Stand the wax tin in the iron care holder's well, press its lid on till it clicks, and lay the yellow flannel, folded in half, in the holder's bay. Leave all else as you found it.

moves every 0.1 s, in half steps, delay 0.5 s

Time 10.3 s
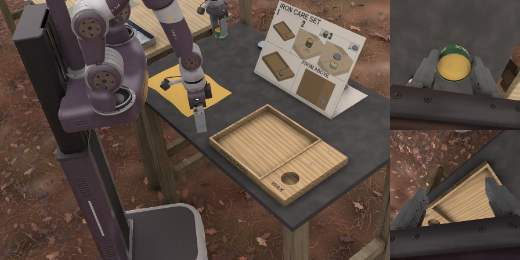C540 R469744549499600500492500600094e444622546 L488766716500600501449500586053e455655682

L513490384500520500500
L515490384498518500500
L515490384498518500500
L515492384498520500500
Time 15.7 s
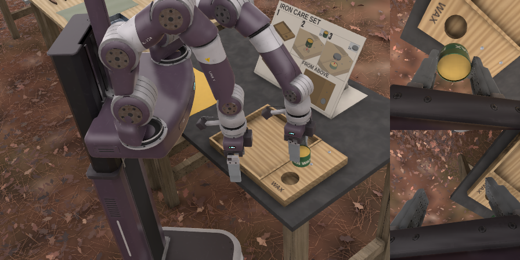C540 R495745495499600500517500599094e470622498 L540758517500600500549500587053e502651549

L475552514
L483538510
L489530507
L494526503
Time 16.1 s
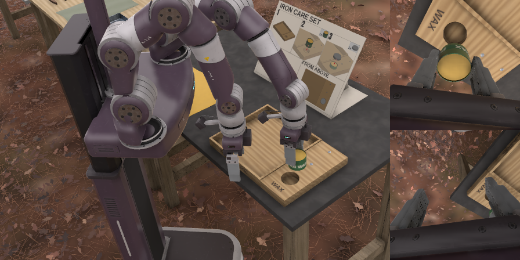C540 R494745496499600500517500599094e470622499 L535768519500600500549500587053e502654548

L496526502
L498528502
L498530502
L498530502
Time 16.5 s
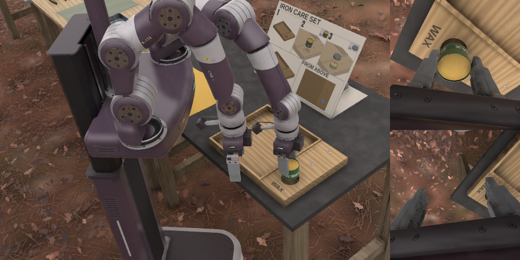C540 R494745496499600500517500599094e470622499 L532776521500600500548500587053e503660546

L498518502
hold
hold
hold
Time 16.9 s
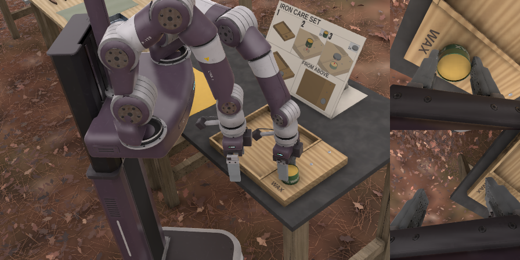C540 R494745496499600500517500599094e470622499 L532782521500600500548500587053e504665545

L496504504500500500525
hold
hold
L500498500
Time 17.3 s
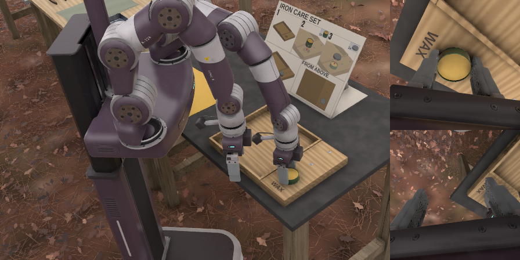C540 R494745496499600500517500599094e470622499 L532784521500600500548500587053e504667545

L498492500
L498468502
L498444504
L498430516500498500500
L493434533500496500504
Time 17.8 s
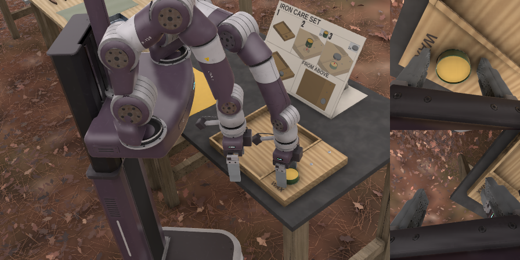C540 R494745496499600500517500599094e470622499 L532785521500600500548500587078e504668545

L488452561500492502500
L485472590500488502506
L484484602500486500500
L484488604500486500500
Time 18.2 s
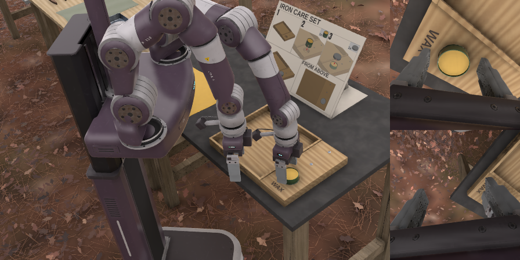C540 R494745496499600500517500599094e470622499 L532775522501600500548500588078e503659547

L484490604502486502500
L484490604502486502505
L484490604502486500500
L482490604502486500500
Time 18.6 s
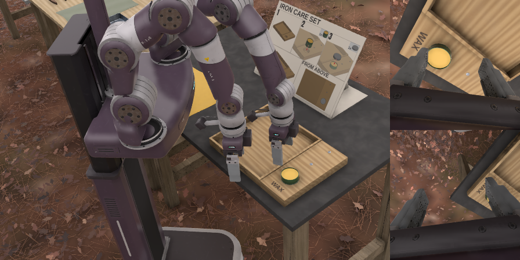C540 R494745496499600500517500599094e470622498 L529768538501600499541500591084e503648557

L482488604502486500500
L484488604502486500504
L484490602502486500500
L483490596500486502500
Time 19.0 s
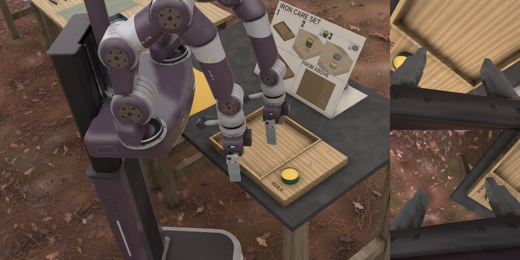C540 R494745496499600500517500599094e470622498 L526766559500600499532501595089e505642569

L486492582500488500500
L490494561502492500500
L493496535
hold
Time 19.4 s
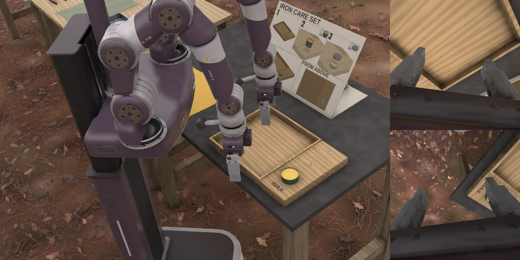C540 R494745496499600500517500599094e470622498 L523764578501600499524500597093e505638584

hold
hold
hold
L498498500500498500500 B501508507
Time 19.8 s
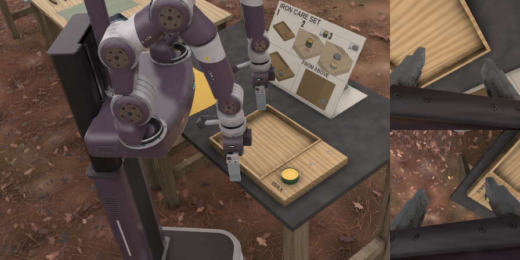C540 R494744496499600500517500599094e470622498 L520762593501600499517501599093e505637594

B502522519
B504536531
B505548541
B505556548
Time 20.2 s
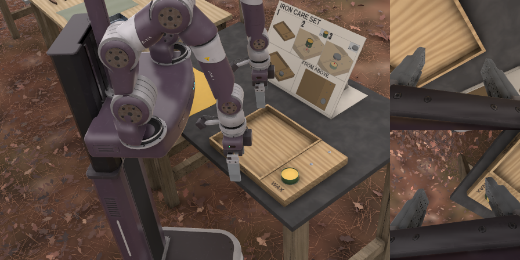C540 R494745496499600500517500599094e470622498 L520762594500600500517500599093e505637594

B505559551
L494498499 B505557549
B504550543
B503540535
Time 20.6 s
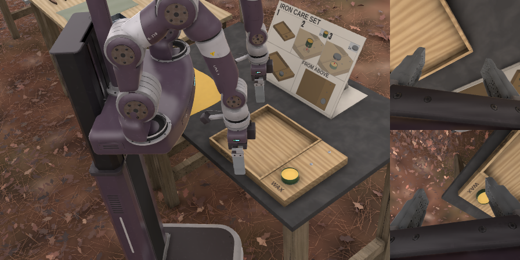C540 R500745510499600501510499599094e477622516 L520762609500600500509500600093e505637614

B502527524
hold
hold
hold
